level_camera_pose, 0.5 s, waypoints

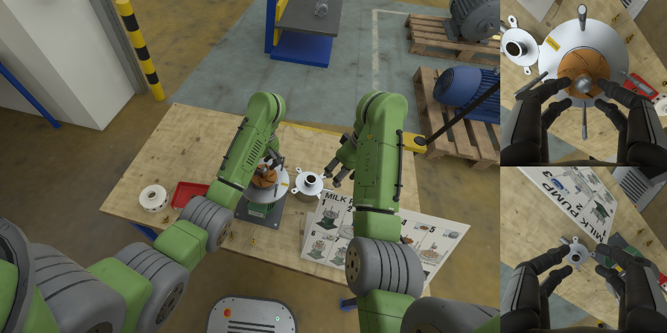R 272 594 368, 0 100 0, -88 0 -48, 36, tips 18 -26 147, 18 26 147, -18 26 147, -18 -26 146. L 39 655 444, 0 100 0, -90 0 -44, 36, tips 18 26 146, 18 -26 146, -18 -26 146, -18 26 146. Base. Head 6 56. Camera 1658, 0 83 56, 100 0 0
R568648342500600500412500452036t500500500i500500500m500500500r500500500 L510664361500600500410500456036t500500500i500500500m500500500r500500500 B500500500 E500500

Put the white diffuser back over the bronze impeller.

Rr500501500 L507664357500600500505500400036
